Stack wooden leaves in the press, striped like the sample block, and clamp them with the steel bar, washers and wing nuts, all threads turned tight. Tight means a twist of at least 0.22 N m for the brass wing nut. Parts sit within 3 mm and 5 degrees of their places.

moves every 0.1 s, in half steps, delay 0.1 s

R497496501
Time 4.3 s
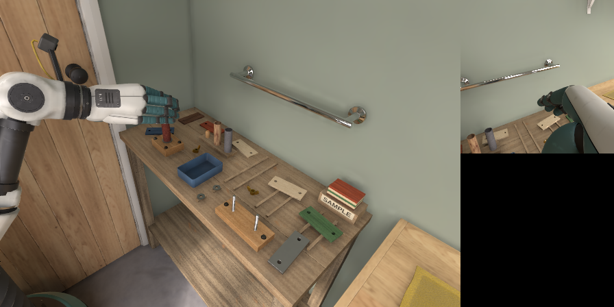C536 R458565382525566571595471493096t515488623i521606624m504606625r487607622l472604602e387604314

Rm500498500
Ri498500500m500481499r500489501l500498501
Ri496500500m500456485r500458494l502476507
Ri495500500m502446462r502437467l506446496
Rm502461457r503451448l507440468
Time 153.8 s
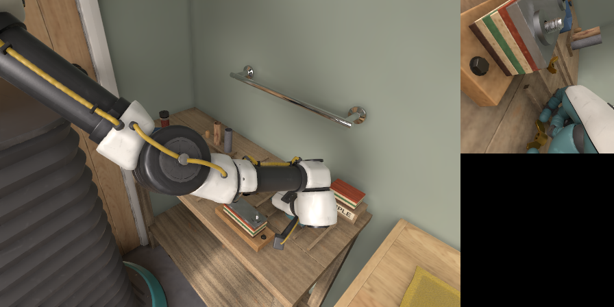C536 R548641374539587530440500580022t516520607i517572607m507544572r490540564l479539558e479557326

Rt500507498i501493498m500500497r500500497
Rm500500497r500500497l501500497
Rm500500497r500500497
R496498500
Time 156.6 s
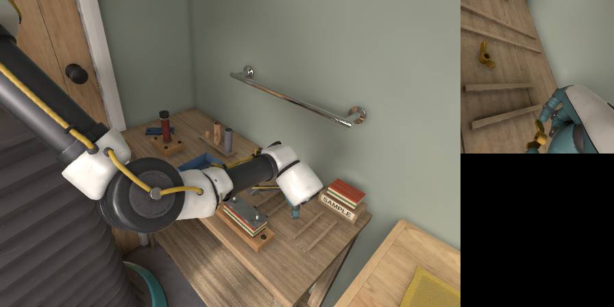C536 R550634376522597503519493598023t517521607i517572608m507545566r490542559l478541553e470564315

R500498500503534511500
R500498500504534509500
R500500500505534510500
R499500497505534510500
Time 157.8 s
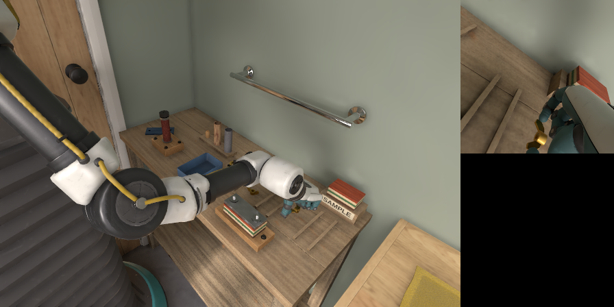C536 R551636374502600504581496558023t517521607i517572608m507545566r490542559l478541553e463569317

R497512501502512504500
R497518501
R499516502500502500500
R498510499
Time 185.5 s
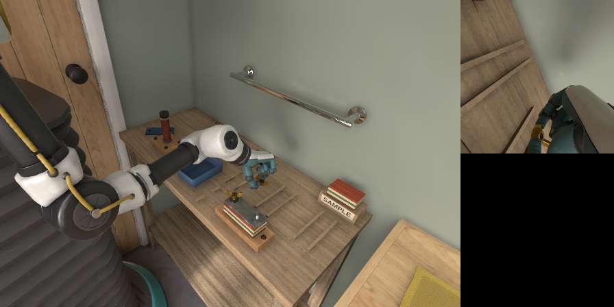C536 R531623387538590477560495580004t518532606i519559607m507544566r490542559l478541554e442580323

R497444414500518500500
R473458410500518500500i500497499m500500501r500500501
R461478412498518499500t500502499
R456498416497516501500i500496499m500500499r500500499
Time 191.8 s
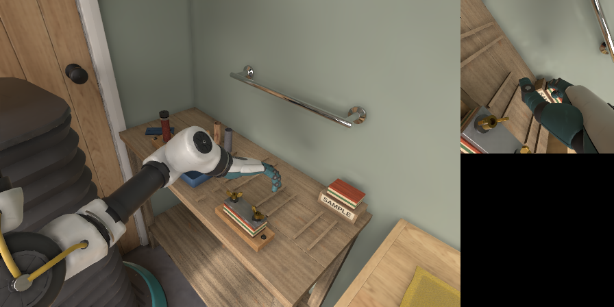C536 R518613364534592484572485568031t564598577i525639601m504649607r482634607l460608597e440569289

Rt495503499i499494507m500491507r501503498l500511491
Rt497486510i491464524m499453521r501481512l502498502
Rt488471515i490430528m500412500r504431510l506462513
Rt477459509i495422514m502414466r506408476l515428496
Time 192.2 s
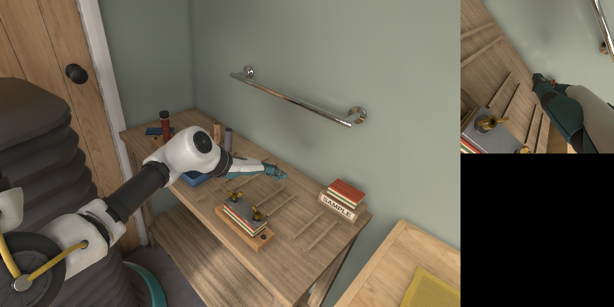C536 R518613364534592484572485568000t554589585i517604624m503595626r485608618l462606599e440569289

Rt469457497i500449501m503448452r506431450l515432466
Rt477471493i501476497r502474455l504464460
Rr501497480l505492477
Rt495495497i500495499m500499494l504500492
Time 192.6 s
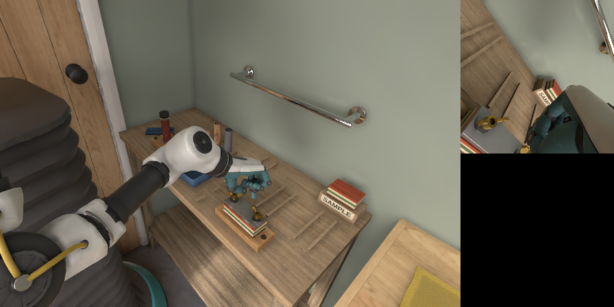C536 R517613364534592484572485568000t524547582i517552626m506544578r490540568l476539564e440569288

R497496505501500498500t497497499i500496499r500500498l502500495
R490488515509498496500
R482480529518496497500
R476486539525494497500
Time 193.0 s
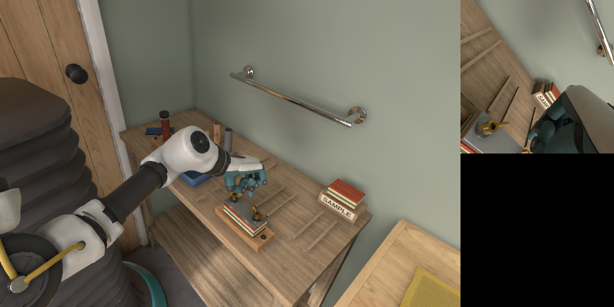C536 R516611367536593490571479567000t521545581i517548625m506543574r490540566l478538559e438569288

R469500542527492498500
R468510539524492499500
R474512531519494500500
R485508517512496500500
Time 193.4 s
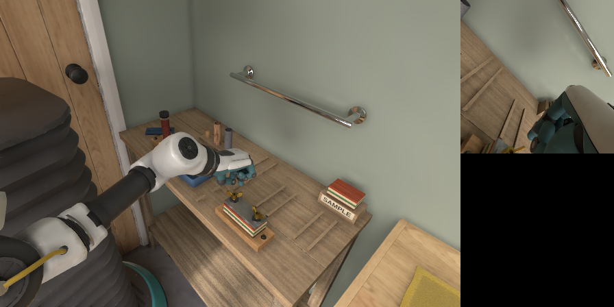C536 R510612375537592508567467566000t521545581i517548625m506543574r490540566l478538559e430572290

hold
hold
hold
hold
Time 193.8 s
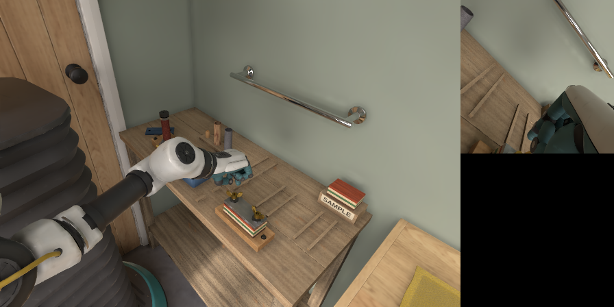C536 R509613376537592511567466566000t521544581i517548625m506543574r490540566l478538559e430572289

R491502487
R485506472499498502500
R482510465
R484512469
R488520481
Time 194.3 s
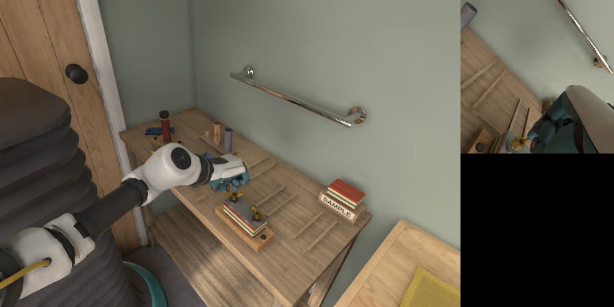C536 R506615370536593511567466567000t521544581i517548625m506543574r490540566l478538559e430566281

R496526495
R498518503
R500504504
R501498503
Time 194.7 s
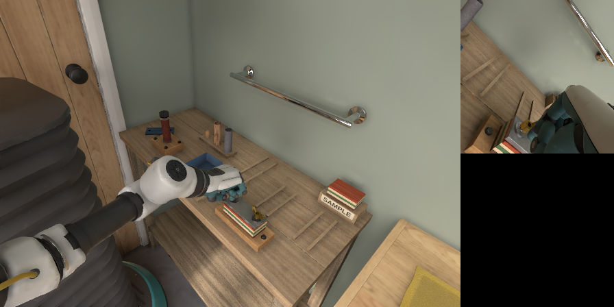C536 R505619368536593511567466567000t521544581i517548625m506543574r490540566l478538559e428567282

hold
hold
hold
R487498518
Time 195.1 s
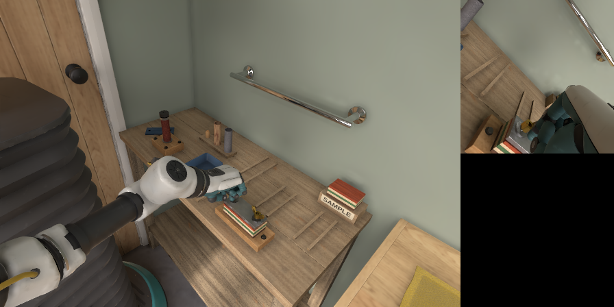C536 R506619368536593511567466567000t521544581i517548625m506543574r490540566l478538559e429567282

R476498530
R486498541
R507498545
R531498533
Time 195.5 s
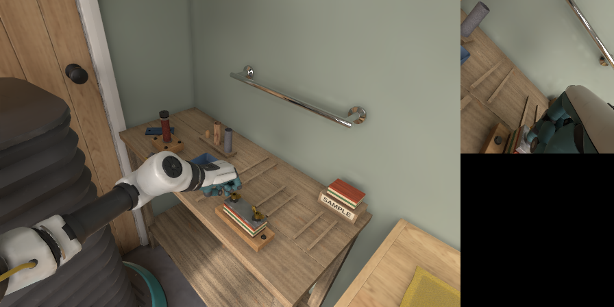C536 R504619375536593510567466567000t521544581i518546624m506543574r490540566l478538559e423573291

R543498515
R543498492i499504501
R533498474i499505502
R511500460
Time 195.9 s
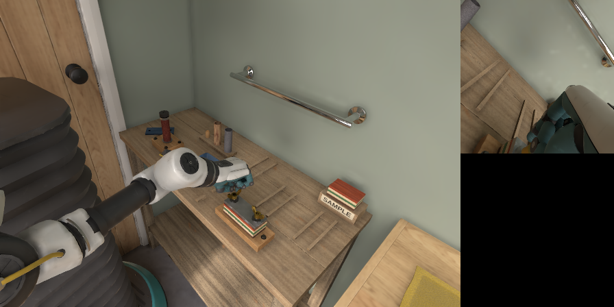C536 R512619374536593511567466567000t521544581i517546624m506543574r490540566l478538559e432571289

R490500459i499504501
R470498469
R457498485
R454498509i500501500
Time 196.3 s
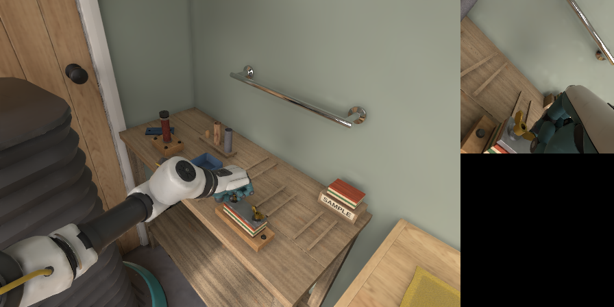C536 R508619368536593511566466567000t521544581i517551625m506543574r490540566l478538559e431566281

R461500528
R482498543
R504498550i500503501
R527498540i499503501
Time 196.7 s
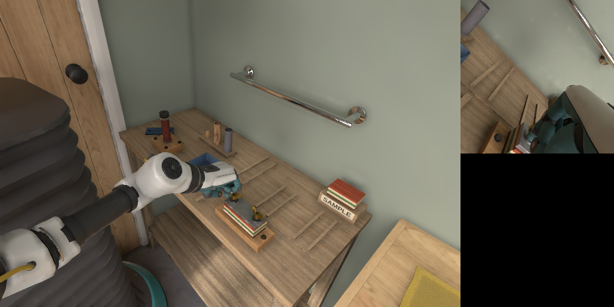C536 R503619374536593510567466567000t521544581i518546624m506543574r490540566l478538559e423573290

R540498523i499504501
R543498499
R535498477
R517498461
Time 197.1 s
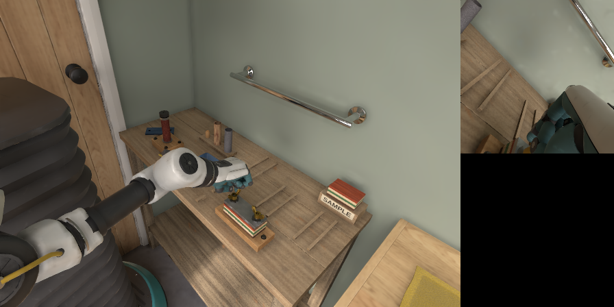C536 R511619375536593511567466567000t521544581i517546624m506543574r490540566l478538559e431572290

R497498456i499505502
R475498465i499506502
R460498482i500503501
R454498506i500501500
